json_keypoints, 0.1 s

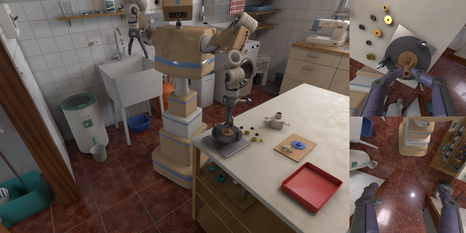R 336 -84 385, 0 0 -100, 0 100 0, 126, tips 0 -74 146, 0 74 147. L 365 540 142, 0 0 -100, 97 23 0, 9, tips 0 12 144, 0 -14 146. Base. Camera 1150 822 702, -66 -52 -55, -60 80 -5
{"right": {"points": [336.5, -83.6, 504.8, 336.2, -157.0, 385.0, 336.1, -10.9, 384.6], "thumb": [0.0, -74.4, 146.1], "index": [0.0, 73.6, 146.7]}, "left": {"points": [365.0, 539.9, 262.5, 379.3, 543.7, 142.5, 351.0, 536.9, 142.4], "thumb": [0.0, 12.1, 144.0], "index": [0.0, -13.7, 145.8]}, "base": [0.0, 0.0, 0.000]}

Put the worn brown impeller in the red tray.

{"right": {"points": [336.9, -83.1, 504.6, 336.7, -156.4, 384.7, 336.6, -10.3, 384.4]}, "left": {"points": [365.9, 540.4, 268.2, 375.6, 543.0, 148.2, 356.1, 538.3, 148.2], "thumb": [0.0, -28.0, 113.4], "index": [0.0, 40.6, 92.3]}, "base": [-0.1, 0.0, 0.000]}
